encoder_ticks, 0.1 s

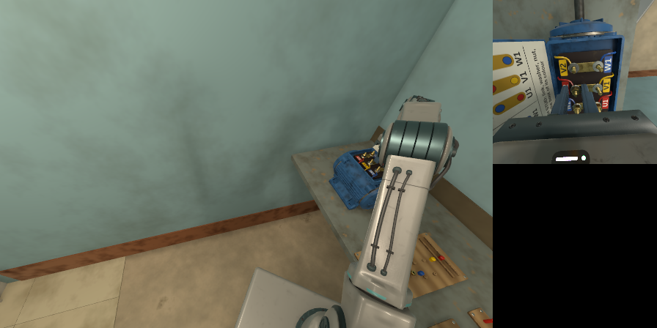R joints -1 50 -22 61 17 72 124, 704 -108 206, 0 0 -100, -60 80 0, 22. Torso joints 545. Base. Camera -2 181 749, 64 26 -73, 38 -92 0
2035,2620,1799,2739,2245,2867,3459,22,545,0,0,2048

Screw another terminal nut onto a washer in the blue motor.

2035,2616,1798,2733,2244,2876,3460,22,545,0,0,2048
